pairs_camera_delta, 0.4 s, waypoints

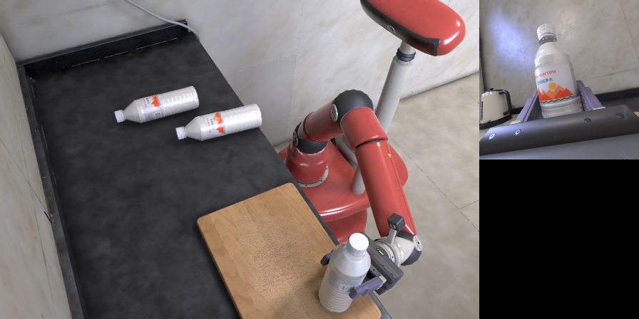R 181 205 762, -73 8 -68, -56 -63 53, 64. Camera 1635, 0 -64 -77

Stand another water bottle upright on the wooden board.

position x=+4 y=+2 z=+5 rotation rx=+0.2 ry=+0.0 rz=+0.0 grip=+29
